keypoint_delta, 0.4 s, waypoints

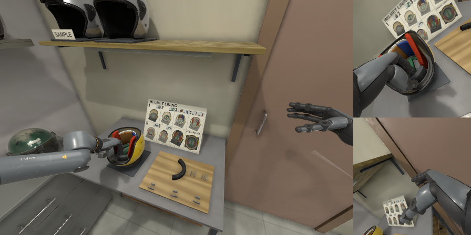R 384 231 347, -87 23 44, 43 -10 90, 96, tips 17 -13 122, 29 106 123, 6 107 125, -18 107 121. L -289 515 430, 4 100 3, -32 4 -95, 9, tips 17 -32 123, 24 -57 125, 6 -59 124, -14 -43 57. Base. Camera 613, 0 55 83, 100 0 0

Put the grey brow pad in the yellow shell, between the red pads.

R500500500 L500500500499500495502499504t500502500i500498500m500498500r500500500 B500500500
